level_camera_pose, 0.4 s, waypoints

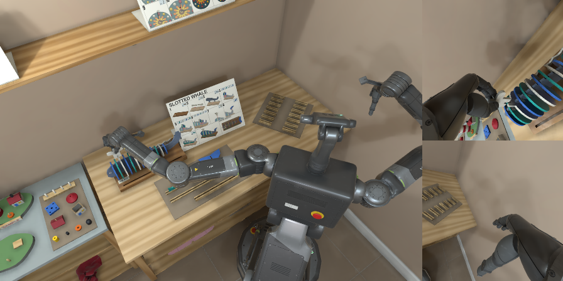R 643 901 883, 0 100 0, 38 0 92, 96, tips 15 -12 123, 21 106 124, 4 106 125, -13 107 122, -28 104 102. L -520 1125 837, -28 95 -15, 48 0 -88, 1, tips 15 -38 124, 23 -55 125, 6 -54 125, -10 -43 55, -22 -42 51. Base. Camera 1360, -4 79 62, 100 4 0
R661725471500600500538500592096t500500500i500500500m500500500r500500500l500500500 L370781459472595485548500412001t500500500i500500500m500500500r500500500l500500500 B500500500

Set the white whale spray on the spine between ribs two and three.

L370783459472595485548500412000t500487496i499506497m499509496
